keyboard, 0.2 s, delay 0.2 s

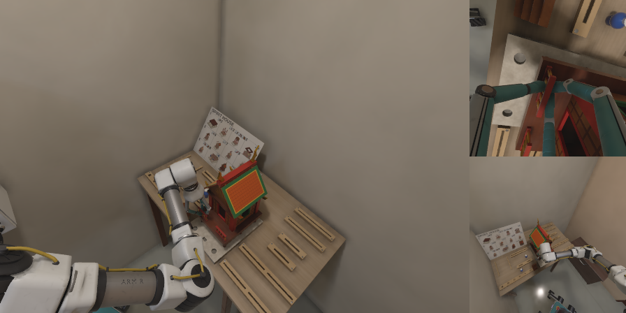R -81 920 590, 19 98 6, 85 -20 49, 0, tips 0 -9 200, 3 0 199, -4 5 200. Base. Camera 1037, 5 69 72, 100 -7 0

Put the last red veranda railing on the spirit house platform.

> z5 thumb 0 -3 0 index 2 1 0 middle -2 1 0
